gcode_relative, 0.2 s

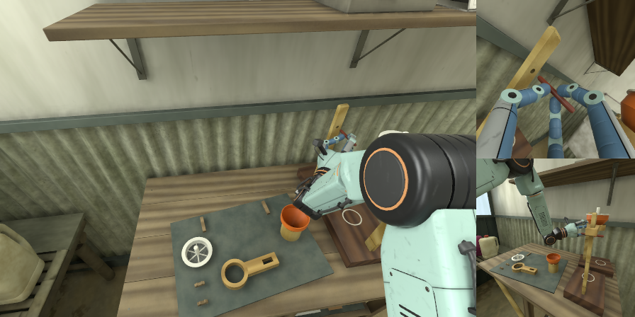R 666 55 317, 91 -35 22, -39 -91 14, 12, tips 0 -18 147, 11 5 146, -11 6 146. Base. Head 16 43. Camera 52 233 738, 70 20 -68, 28 -96 0

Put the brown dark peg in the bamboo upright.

G91 G1 X3.1 Y1.0 Z0.1 A-0.1 B0.3 C0.2 S0.0
